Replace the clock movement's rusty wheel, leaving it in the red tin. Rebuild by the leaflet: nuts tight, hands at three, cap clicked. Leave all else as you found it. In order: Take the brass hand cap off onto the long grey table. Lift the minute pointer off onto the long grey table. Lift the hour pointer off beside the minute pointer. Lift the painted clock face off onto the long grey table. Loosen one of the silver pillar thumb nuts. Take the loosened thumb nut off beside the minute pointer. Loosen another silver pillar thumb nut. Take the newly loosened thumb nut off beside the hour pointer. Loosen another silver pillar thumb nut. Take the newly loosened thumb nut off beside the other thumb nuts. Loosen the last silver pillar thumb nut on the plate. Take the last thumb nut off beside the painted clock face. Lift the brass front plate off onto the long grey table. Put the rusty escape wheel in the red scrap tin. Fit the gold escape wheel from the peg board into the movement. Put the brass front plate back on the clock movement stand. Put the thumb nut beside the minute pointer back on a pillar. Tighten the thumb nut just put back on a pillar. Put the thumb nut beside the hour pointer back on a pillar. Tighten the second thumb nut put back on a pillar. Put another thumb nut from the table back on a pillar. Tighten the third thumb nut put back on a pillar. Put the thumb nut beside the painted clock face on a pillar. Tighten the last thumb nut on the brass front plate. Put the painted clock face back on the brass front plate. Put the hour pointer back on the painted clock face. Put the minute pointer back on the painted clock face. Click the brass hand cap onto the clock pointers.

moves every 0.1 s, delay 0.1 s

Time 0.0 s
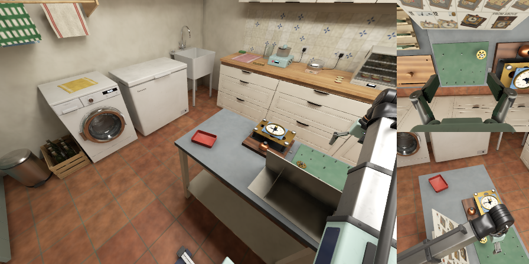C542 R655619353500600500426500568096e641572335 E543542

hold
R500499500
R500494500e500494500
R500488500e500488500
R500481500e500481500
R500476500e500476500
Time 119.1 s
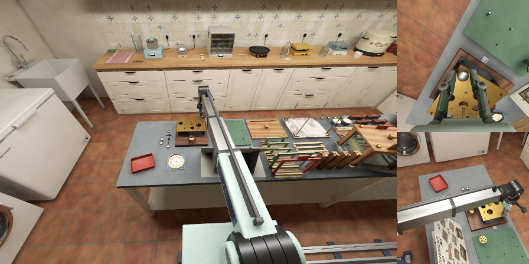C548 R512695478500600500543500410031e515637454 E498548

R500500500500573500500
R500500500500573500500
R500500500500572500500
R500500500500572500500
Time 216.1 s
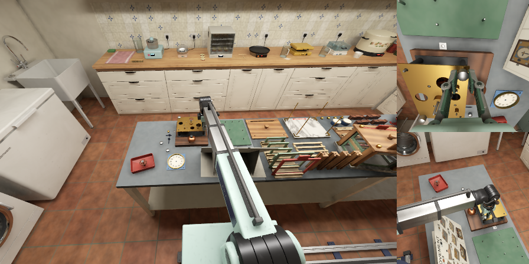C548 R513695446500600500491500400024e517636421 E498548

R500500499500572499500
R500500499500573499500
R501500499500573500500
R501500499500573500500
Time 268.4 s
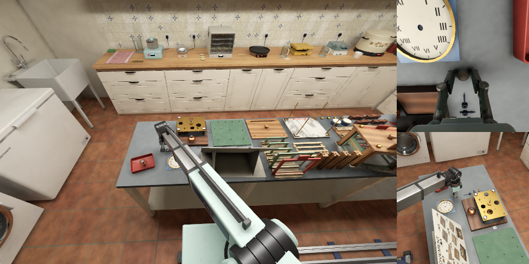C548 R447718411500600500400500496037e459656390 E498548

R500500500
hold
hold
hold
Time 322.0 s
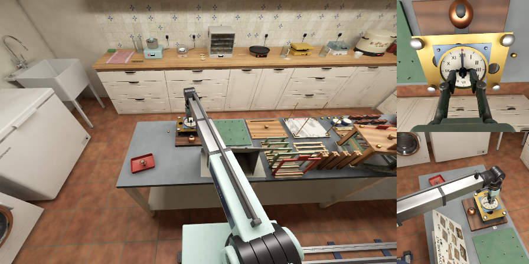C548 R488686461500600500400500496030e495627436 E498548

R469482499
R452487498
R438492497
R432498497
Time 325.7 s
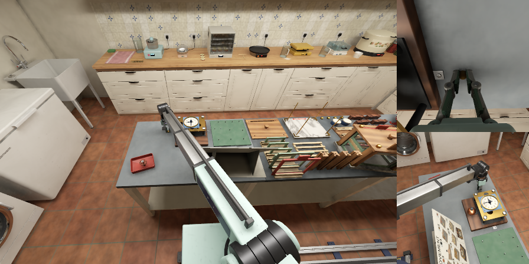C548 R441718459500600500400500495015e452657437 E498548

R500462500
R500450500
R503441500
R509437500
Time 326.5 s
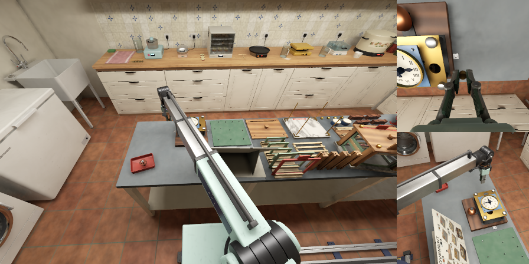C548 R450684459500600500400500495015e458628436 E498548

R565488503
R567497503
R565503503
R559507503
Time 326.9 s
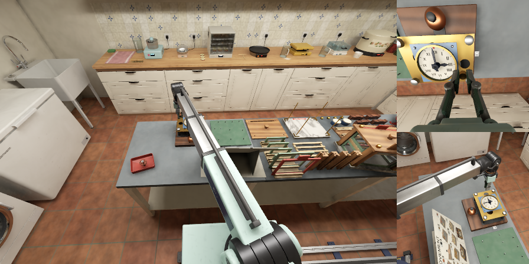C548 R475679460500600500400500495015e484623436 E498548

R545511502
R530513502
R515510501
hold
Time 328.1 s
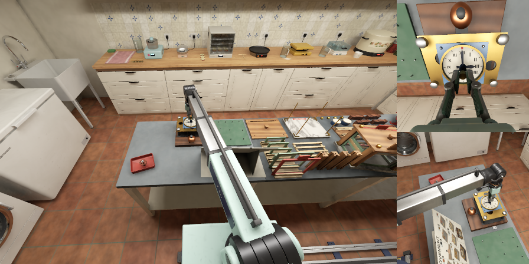C548 R489685461500600500400500495015e495627437 E498548

R500511500
hold
hold
hold
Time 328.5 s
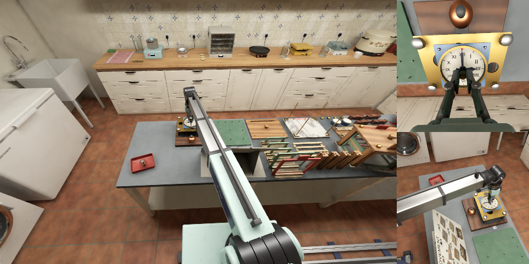C548 R489687461500600500400500495015e495630437 E498548

R500503500
R500505500
R500507500
R500509500
hold
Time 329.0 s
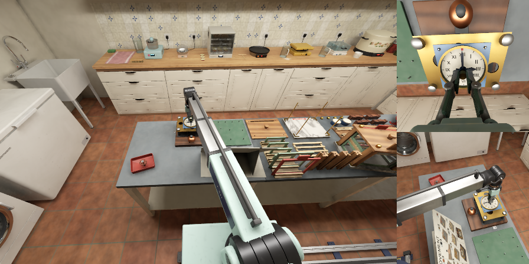C547 R488688461500600500400500495015e495630437 E498548

hold
R500505500
R500502500
R500499500
R500497500
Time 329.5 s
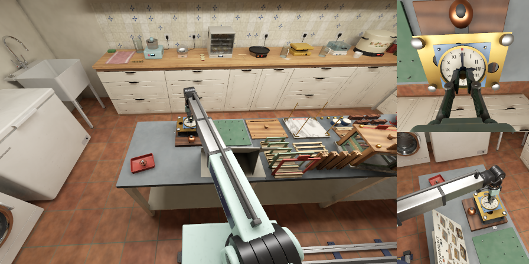C547 R488688461500600500400500495015e495630437 E498548

R500496499
hold
hold
R500498500
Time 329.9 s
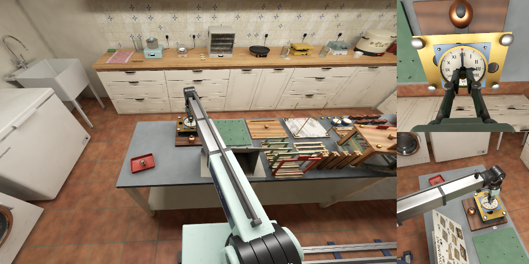C547 R488687459500600500400500497015e494629435 E498548

R500499500500500500515
hold
hold
hold
hold
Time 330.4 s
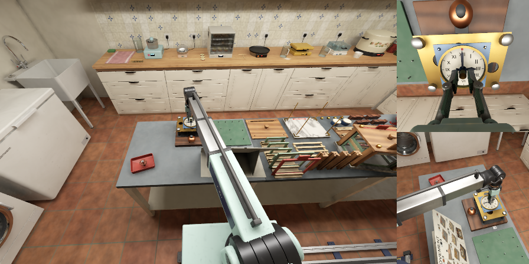C548 R489687461500600500400500495030e495630437 E498548

hold
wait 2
R500493500
R500484499
R500473499
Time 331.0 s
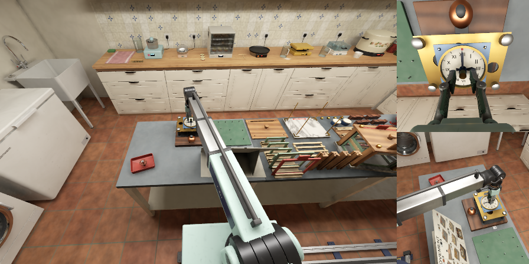C548 R489687461500600500400500495030e495629437 E498548

R500466500500500500540
R500461501500500500540
R500461500500500500540
R500466500500500500540
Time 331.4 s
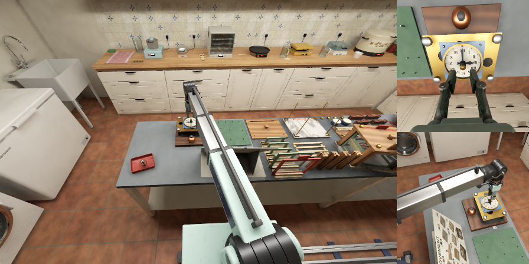C548 R489674461500600500400500495038e495616436 E498548

R500475500500500500540
R500485500500500500525
hold
hold
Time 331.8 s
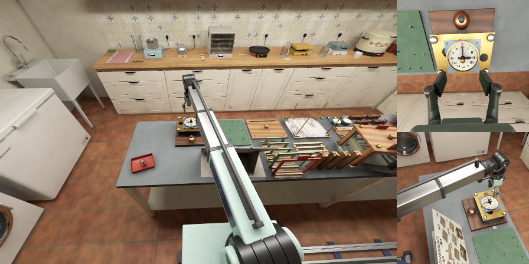C548 R489665461500600500400500495071e495610436 E498548

hold
hold
hold
hold
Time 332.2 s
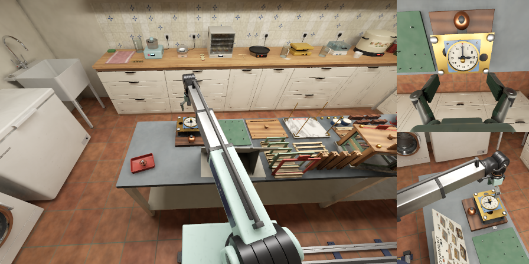C548 R489665461500600500400500495095e495610436 E498548

hold
hold
hold
hold
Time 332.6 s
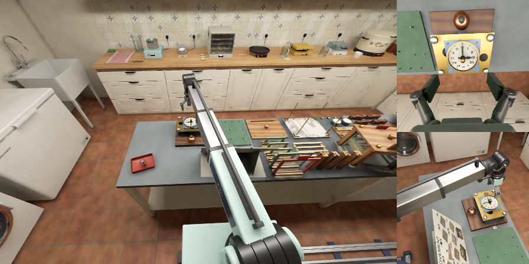C548 R489665461500600500400500495096e495610436 E498548

hold
hold
hold
hold
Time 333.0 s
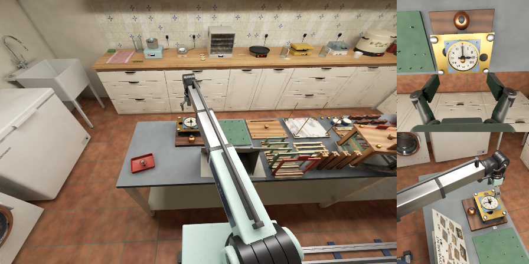C548 R489665461500600500400500495096e495610436 E498548

done
